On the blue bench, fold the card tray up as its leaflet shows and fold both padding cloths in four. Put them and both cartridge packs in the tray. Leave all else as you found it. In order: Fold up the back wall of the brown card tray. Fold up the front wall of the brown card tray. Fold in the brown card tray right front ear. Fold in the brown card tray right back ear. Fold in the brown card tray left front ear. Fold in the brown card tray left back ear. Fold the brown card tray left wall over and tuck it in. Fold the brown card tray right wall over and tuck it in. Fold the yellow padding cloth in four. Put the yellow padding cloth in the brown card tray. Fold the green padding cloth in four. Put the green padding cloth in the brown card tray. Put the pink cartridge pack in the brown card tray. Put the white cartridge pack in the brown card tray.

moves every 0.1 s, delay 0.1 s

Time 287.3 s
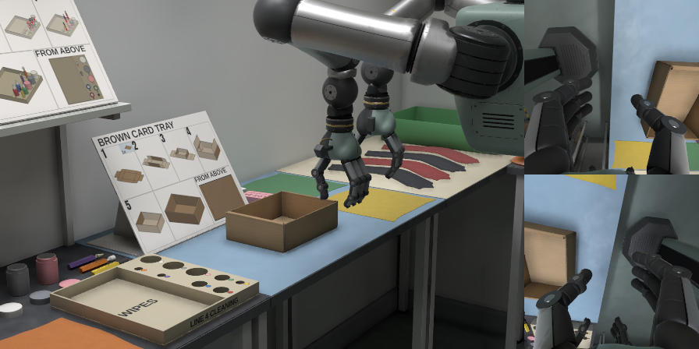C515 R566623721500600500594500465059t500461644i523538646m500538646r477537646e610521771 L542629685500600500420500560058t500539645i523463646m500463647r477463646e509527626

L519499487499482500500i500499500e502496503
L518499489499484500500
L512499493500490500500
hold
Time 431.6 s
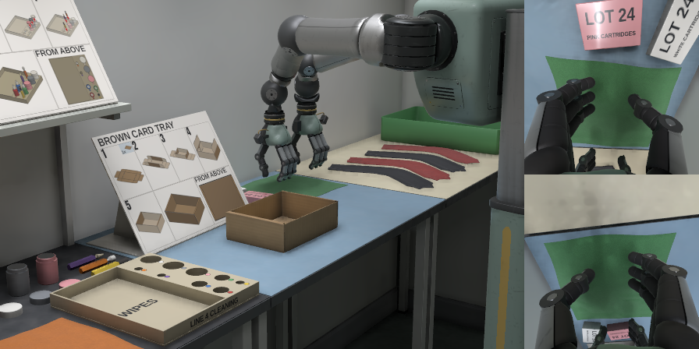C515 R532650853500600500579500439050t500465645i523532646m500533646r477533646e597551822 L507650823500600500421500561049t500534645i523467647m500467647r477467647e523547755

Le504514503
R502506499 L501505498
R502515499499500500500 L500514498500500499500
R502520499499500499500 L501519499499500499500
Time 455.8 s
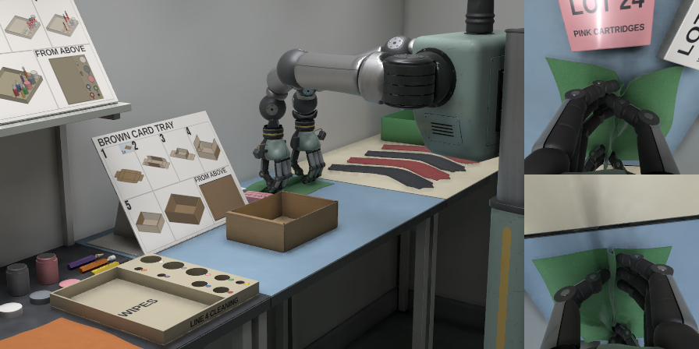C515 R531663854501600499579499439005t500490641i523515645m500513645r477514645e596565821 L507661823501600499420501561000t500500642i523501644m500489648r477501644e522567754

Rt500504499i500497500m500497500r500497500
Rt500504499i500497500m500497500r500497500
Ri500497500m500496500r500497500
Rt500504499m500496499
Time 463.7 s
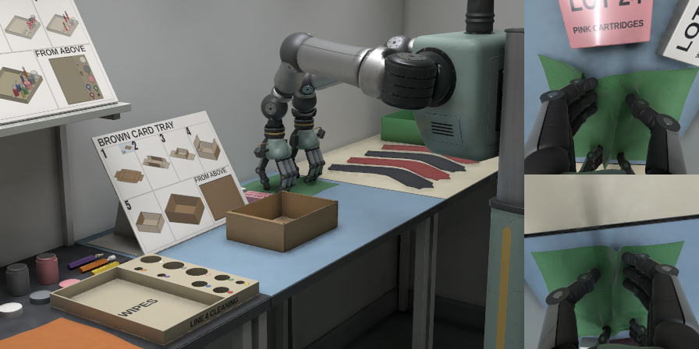C515 R530661855500600499579500439032t500475645i523524647m500524646r477524646e596565821 L508660824500600500421500561042t500530645i523471647m500471646r477471647e524557755

Le505500504
Le507496505
R503500499 L502499499500500500500t500503500i500497500m500498500r500497500
R502500500 L502499499t500503500m500497500
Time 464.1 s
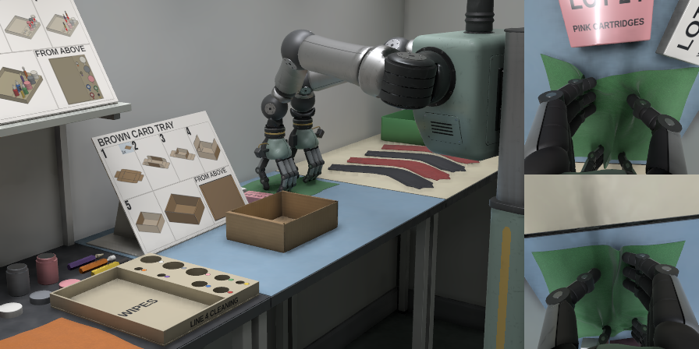C515 R530661855501600499579499439032t500475645i523524647m500524646r477524646e594566819 L508660824500600500421500561046t500532645i523469647m500469646r477469647e525555756

R501499499 L501500499t500503500i500497500
hold
R502499499
R502500499 L502500499
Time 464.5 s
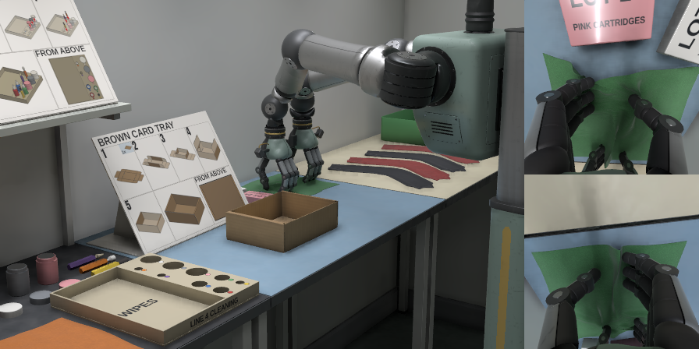C515 R529661855501600499579499439032t500475645i523524647m500524646r477524646e594567818 L508661824500600500421500561050t500535645i523467647m500466646r477467647e525555756

R503502498 L501501499e503510503
R503502498 L501502499
R502502499 L501502499
R502502498 L501502499
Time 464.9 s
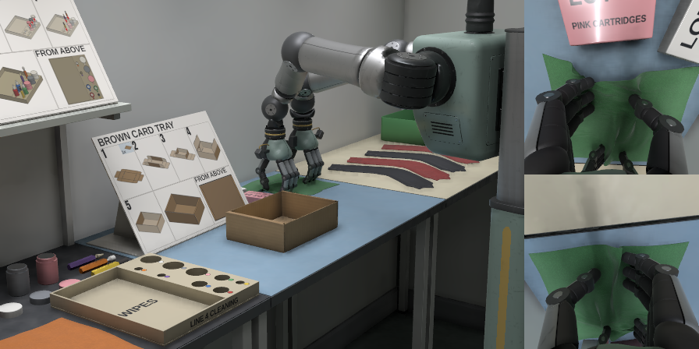C515 R529662855501600499579499439032t500475645i523524647m500524646r477524646e594568818 L508661824500600500421500561051t500535645i523467647m500466646r477467647e525557756

L501503499t500501500
Lr500499500
R502502499i500501500 Li500499500
hold
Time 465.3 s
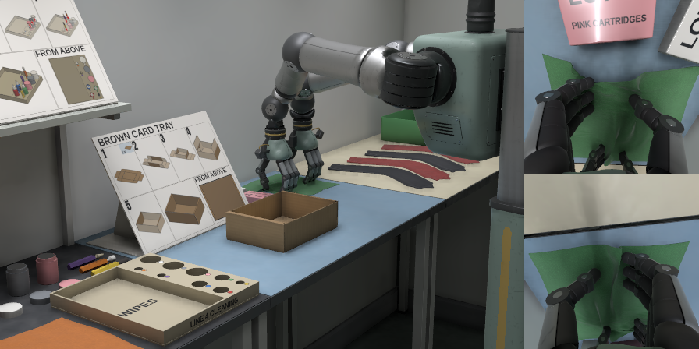C515 R529662855501600500579499439032t500475645i523523647m500524646r477524646e593568817 L508661824500600500421500561051t500535645i523466647m500466646r477466646e525557756

Ri500502500
L501501499t500502500
L501498498
R503502498t500499501 L501494498
L501491499
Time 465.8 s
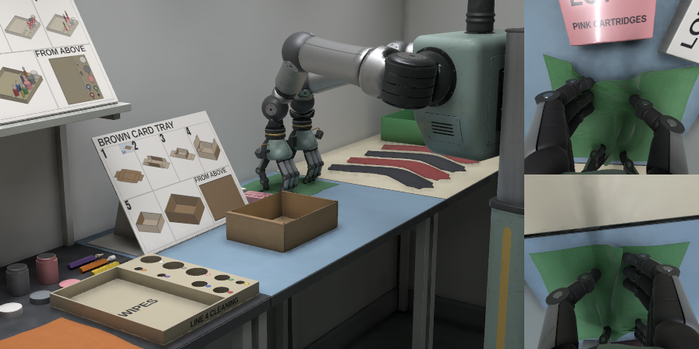C515 R529662855501600500579499439031t500475644i523524646m500524646r477524646e593568817 L508661824500600500421500561052t500536645i523466646m500466646r477466647e525557756

Rt500498501r500501501 L501490500t500500501
L501491499t500499500e501503501
L501493499t500499500e502506502
hold
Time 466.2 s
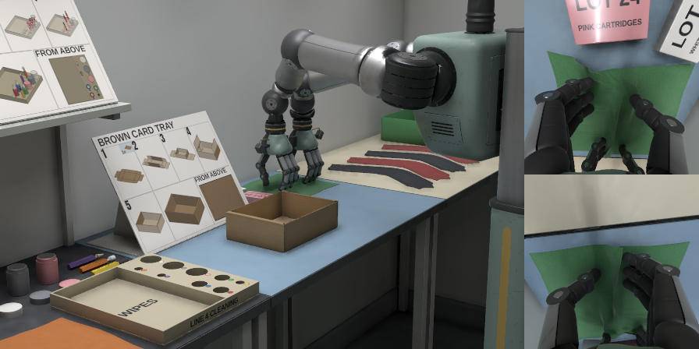C515 R529662855501600500579499439032t500475645i523524646m500524646r477524647e594568817 L508657824500600500421500561052t500536645i523466646m500466646r477466647e524555755

Rt500498501 L501498499
Ri500500501 L501499499500500500500
hold
Rt500497501
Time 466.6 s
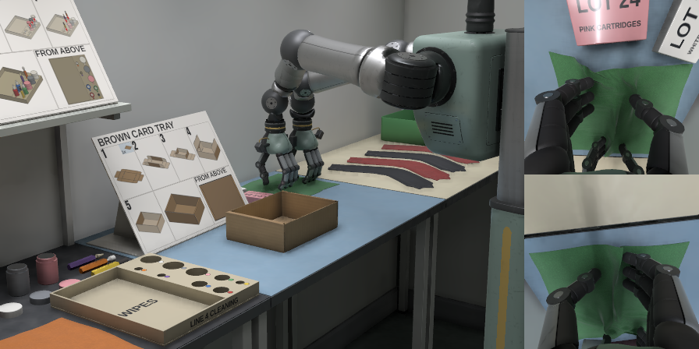C515 R529662855501600500579499439032t500475645i523524647m500524646r477524647e594568817 L508657824500600500421500561052t500536645i523466646m500466646r477466647e524555755

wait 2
L501499501
Rt500497500
L500500500
L500500499
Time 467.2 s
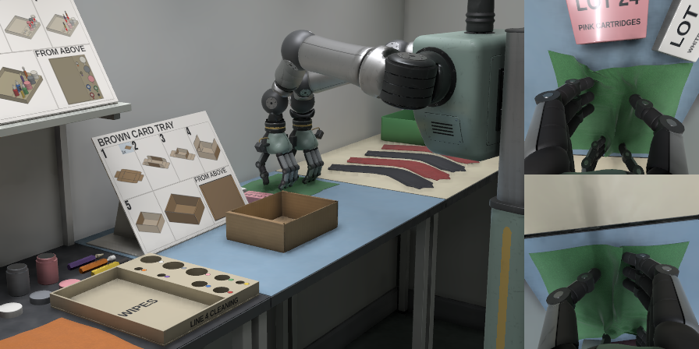C515 R529662855501600500579499439032t500474645i523524647m500524646r477524647e594568817 L508657825500600500421500561052t500536645i523466646m500466646r477466647e525556756

hold
Rt500499500
hold
Rr500502500 Le504499503
Rt500500501i500501500 Le505494503
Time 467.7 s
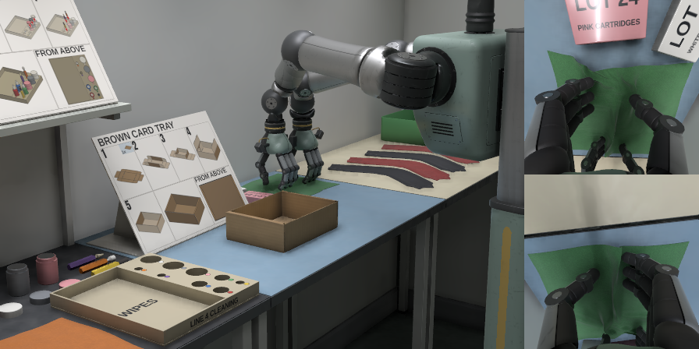C515 R529662855501600500579499439034t500473645i523524647m500524646r477524647e593568817 L508657824500600500421500561052t500536645i523466646m500466646r477466647e525556756

Le507492504
Rt500501500 Le507493504
L501500501
L502503503
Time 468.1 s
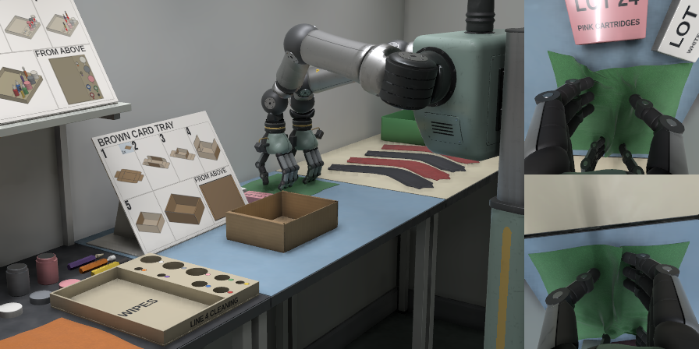C515 R529662855501600500579499439033t500473645i523524647m500524646r477525647e594568817 L508657825500600500421500561052t500536645i523466646m500466646r477466647e526551756

L502504504
L502504504
L502505502e507506506
Rt500501500r500500501 L501505500e505503504
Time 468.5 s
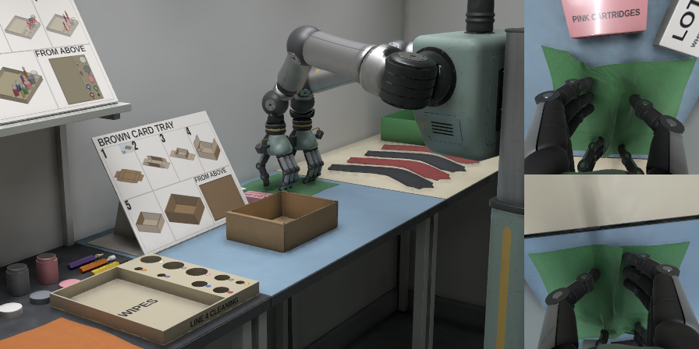C515 R529662855501600500579499439033t500474645i523524647m500524646r477525647e594568817 L509659827500600500421500561052t500536645i523466646m500466646r477466647e528554758

Ri500499500 L501504500e505504504
L501504499e503506503
L501504499
Rr500501500 L500504499
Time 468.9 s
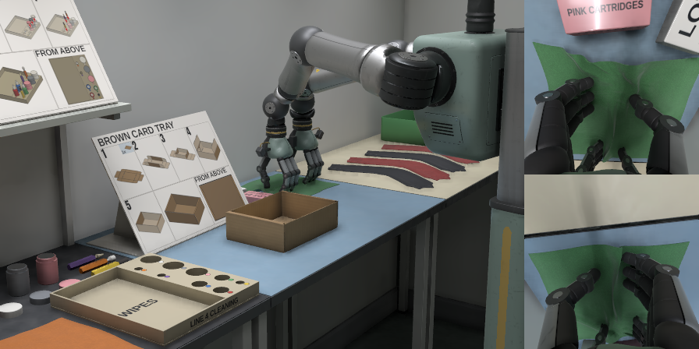C515 R529662855501600499579499439032t500474645i523524647m500524646r477524647e594568817 L509661827500600500421500561052t500536645i523466646m500466646r477466647e530554759

L500503499
L501503499
Lr500501500
hold
Rr500499500 Li500501500
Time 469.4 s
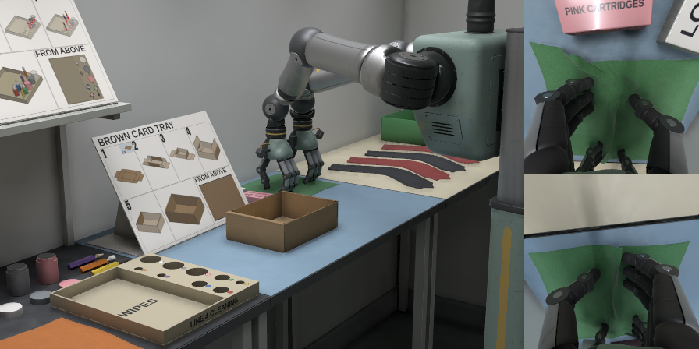C515 R529662855501600500579499439032t500474645i523524646m500524646r477524646e594568817 L509661827500600500421500561051t500535645i523466646m500466646r477466646e530554759

Rm500499500 Lt500499500m500501500
Rm500501500 Lt500494499i500503500m500503500r500503500
Rt500501500 Lt500487497i500507499m500507499r500507499
Rt500505499i500498500m500499500r500498500 Lt500479495i500511498m500511498r500511498
Rt500509498i500496499m500496500r500496499 Lt500477494i500513498m500513498r500513498
Rt500512497i500494499m500494499r500494499 Lt500485496r500510499
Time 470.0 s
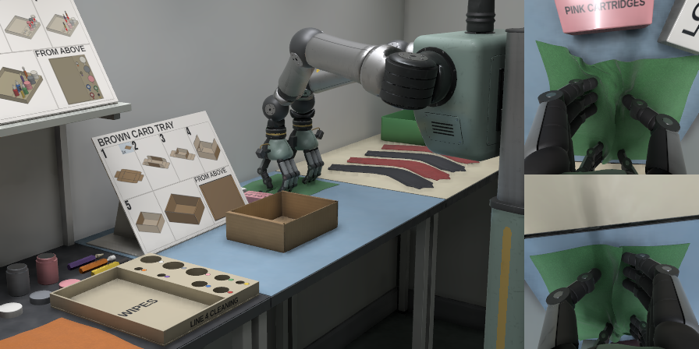C515 R529662855501600500579499439030t500476644i523523646m500524646r477523646e594568817 L509662827500600500421501561030t500521642i523473645m500474645r477473645e530555759

Ri500494499m500495499 Lt500494499i500507500m500506500r500507500
Rt500505499 Lt500501502
R502499499t500501500i500499500m500499500r500499500 L501499499t500504503i500500501m500500501r500500501
Rt500495502i500502501m500501501r500502501 Lt500510504i500496502m500496502r500496502
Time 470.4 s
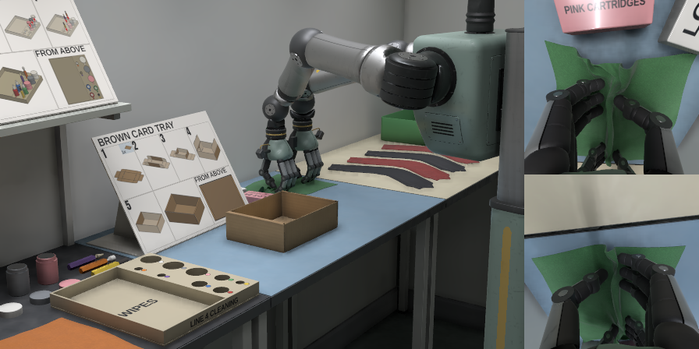C515 R529663855501600499579499439016t500486642i523517645m500519645r477518645e593568817 L509662827500600500421501561014t500513640i523482645m500481644r477481644e530555759

Rt500492502i500504501m500503501r500504501 Lt500514504i500492502m500493502r500493502
Rt500491502i500505501m500503501r500504501 Lt500513503i500492502m500492502r500492502
Rr500504501 Lt500510502i500492501m500493501r500493501
Ri500504501r500503501 Lt500508502m500494501r500494501
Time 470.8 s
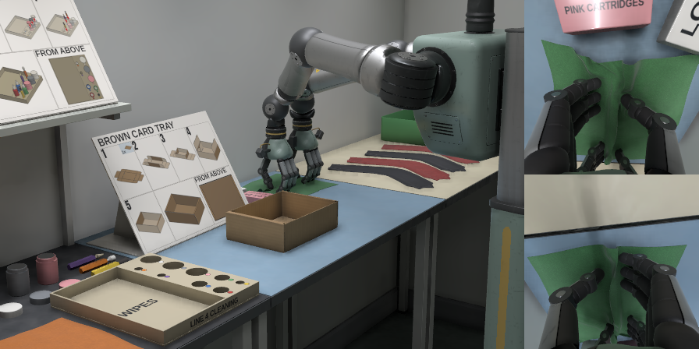C515 R529662855501600499579499439025t500479644i523520646m500521646r477520646e594568817 L509661827500600500421500561031t500524644i523475647m500475646r477475646e530554759

Rt500497501r500503501 Lt500507501i500496500
Rt500497501 Lt500506501i500497500m500497500r500497501
R502500498 Li500501500
Lt500504501
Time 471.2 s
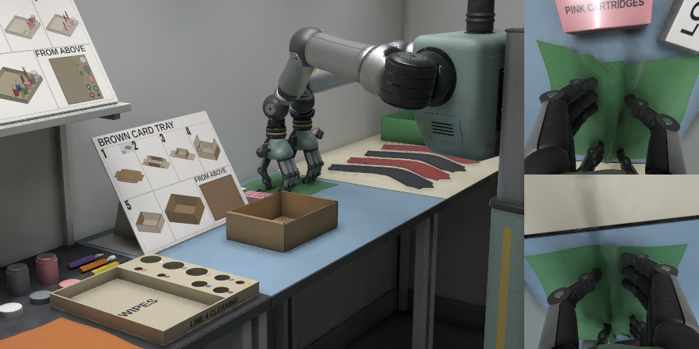C515 R529662855501600499579499439028t500476645i523523647m500522646r477522647e594568817 L509661827500600500421500561040t500529645i523471647m500471647r477472647e530554759

Lt500499500i500501500m500501500r500501500
Lt500495499i500502499m500503499r500503499
Lt500491498i500503499m500505499r500505499
Li500503499m500505499
Rt500499501i500500501r500501500 Lt500495499
Lt500498500m500502500
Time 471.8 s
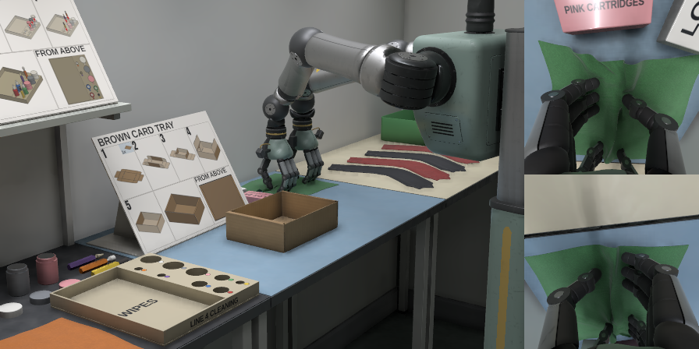C515 R529662855501600499579499439029t500476645i523523647m500522646r477523647e594568817 L509662827500600500421500561031t500524643i523474646m500475646r477475646e530554759

Lt500500501i500501501
Rt500501500i500499500r500499500 Lt500501501
R502498499t500503499i500498499m500499500 L500498498t500498500i500502500m500502500r500502500
R502495498t500507498i500496499m500498500r500496499 L500495498t500497500i500503500r500503500
R502492498t500501500i500499500m500499501r500499500 L500492498t500498500i500502500r500502500
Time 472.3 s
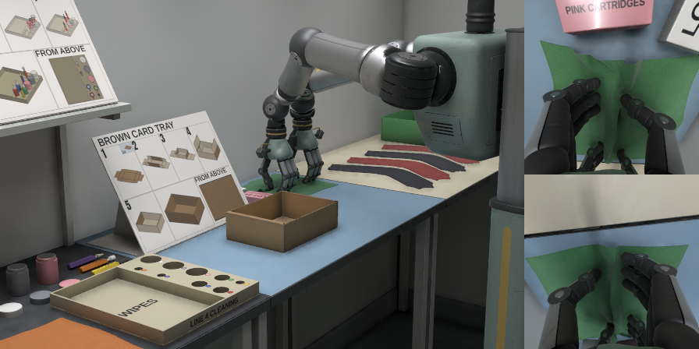C515 R529662855501600499579499439028t500476645i523522647m500522646r477523647e594568817 L509661827500600500421500561027t500522644i523476646m500477646r477477646e530554759

R502498498t500498500i500501500m500501500 L501498498t500505501i500499500m500498501r500498501
R503502498i500503500m500502500r500502500 Lt500507501i500497500m500496501r500496501
L501502499
hold
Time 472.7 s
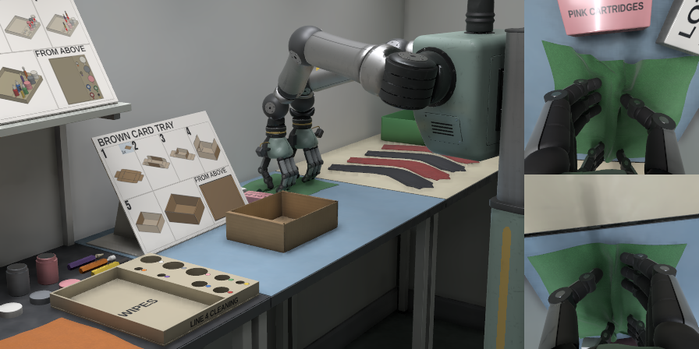C515 R529661855501600499579499439027t500477645i523521647m500522647r477522647e594567818 L509661827500600500421500561029t500523644i523476646m500476646r477477646e529553759

Rt500499500 Lm500499500
Lr500499500
L501498498501500500500
L500496497502500499500
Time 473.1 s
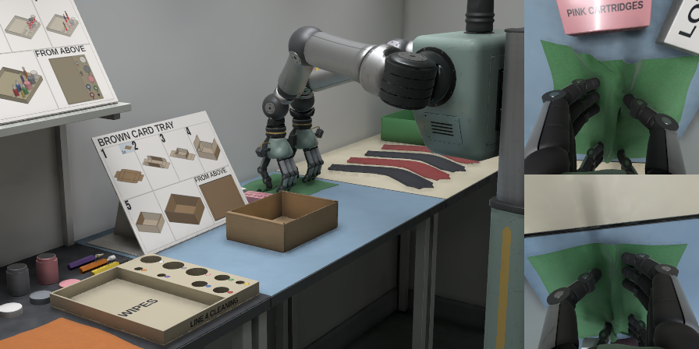C515 R529661855501600499579499439029t500476645i523523647m500523647r477523646e594567818 L509661827500600500421500561034t500527645i523475646m500474646r477475647e529553759

L499494497503500498500
L500494497503500498500t500501500i500499500r500499500e490503493
L500495497t500503500i500498500m500498500r500498500e492506495
L500496497t500501500i500499500m500499500r500499500e497506499
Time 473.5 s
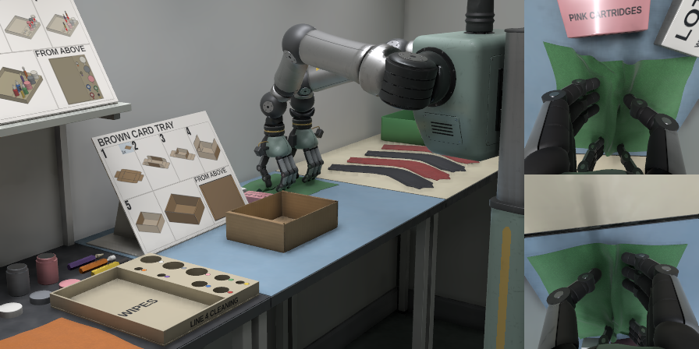C515 R529661855501600499579499439029t500476645i523523647m500523647r477523646e594567818 L509659826503600504421500561035t500527645i523474646m500474646r477474647e525552755

L500496498t500504500i500496500m500496500r500496500e501506502
L500497498499500500500t500501500i500499500m500499500r500499500
L500497497t500504500i500496500m500496500r500496500
L500497497499500501500t500501500i500499500m500499500r500499500
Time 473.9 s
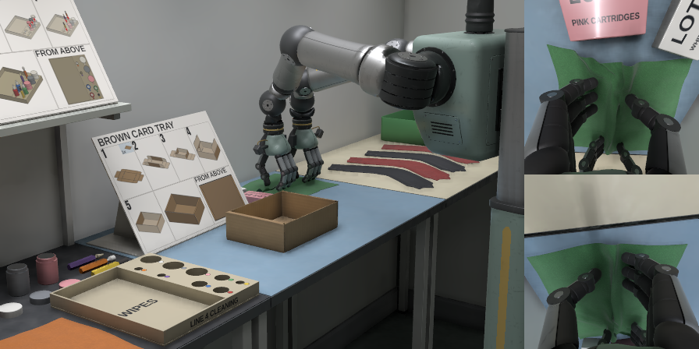C515 R529661855501600499579499439029t500476645i523523647m500523647r477523646e594567818 L508658825503600503421500561040t500530645i523472646m500472647r477472647e524553754

L500497498499500501500t500504500i500496500m500496500r500496500e503508504
L500497498499500500500t500502500i500499500m500499500r500499500e503509504
L500498497499500500500t500504500i500496500m500496500r500496500e502508503
L500497498499500501500i500499500m500499500r500499500e505507505
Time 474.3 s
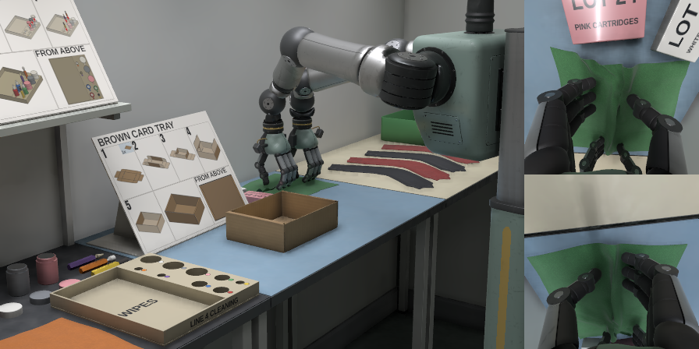C515 R529661855501600499579499439029t500476645i523523647m500523647r477523646e594567818 L507657825502600501421501561045t500532645i523469646m500469647r477469647e524554755

L500497497t500504500i500496500m500496500r500496500
L501497497499500501500t500506500i500494500m500494500r500494500
Lt500506500i500494500m500494500r500494500
L501499499499500500500
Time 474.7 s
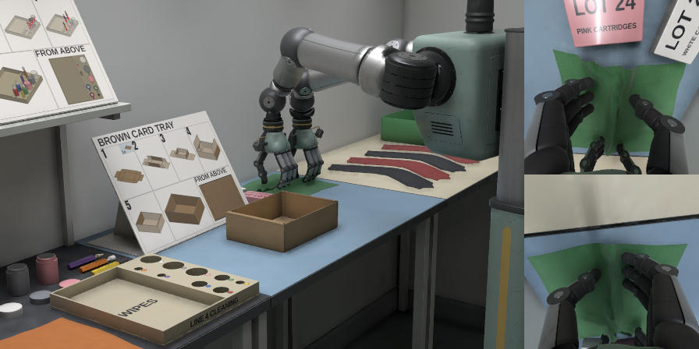C515 R529661855501600499579499439029t500476645i523523647m500523647r477523646e594567818 L507656824501600500421501561055t500537645i523464646m500464647r477464647e524554755

hold
hold
L501499498m500499500r500499500
hold
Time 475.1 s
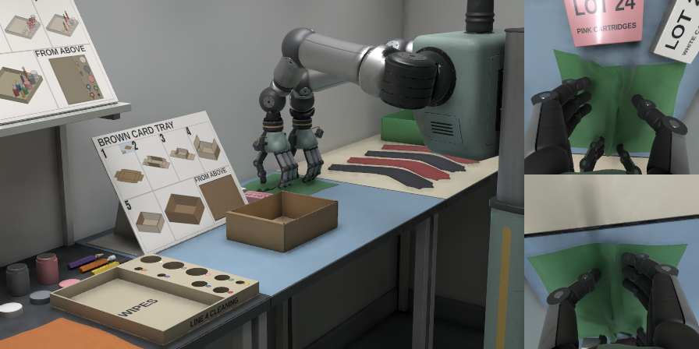C515 R529661855501600499579499439029t500476645i523523647m500523647r477523646e594567818 L507656824501600499421501561060t500540645i523462646m500462647r477462647e525554756

R503498498
R503495498
R502492499t500499500
R502492499
